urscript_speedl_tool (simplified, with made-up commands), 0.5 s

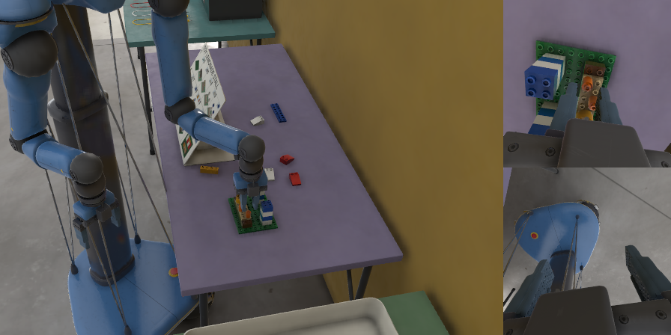R -360 1041 939, 0 100 0, -62 0 -79, 94. L 38 1125 1143, 0 100 0, -97 0 -24, 26. Base. Camera 1969, 3 65 76, 100 -4 0

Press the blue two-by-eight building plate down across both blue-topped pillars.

right: speedl(in_tool([0.000, 0.000, 0.000, 0.00, 0.00, 0.00]), a=5)
right: rq_move(0)
left: speedl(in_tool([-0.009, -0.119, -0.052, 0.00, 0.00, 0.00]), a=5)
left: rq_move(121)
set_base([0.000, 0.000, 0.000])
